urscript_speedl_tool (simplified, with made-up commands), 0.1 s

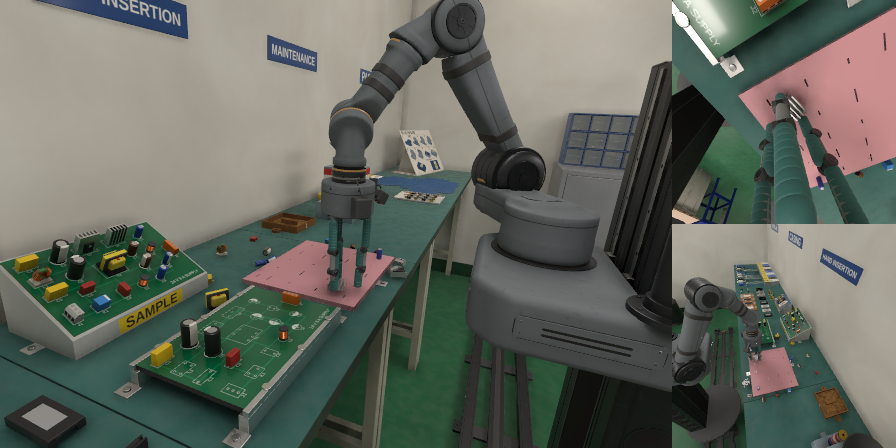R 31 319 699, 1 100 1, -99 1 15, 42. Base. Camera 353, 1 28 96, 100 -5 0

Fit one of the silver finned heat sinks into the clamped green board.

speedl(in_tool([0.000, 0.000, 0.000, 0.00, 0.00, 0.00]), a=5)
rq_move(177)
set_base([0.000, 0.000, 0.00])
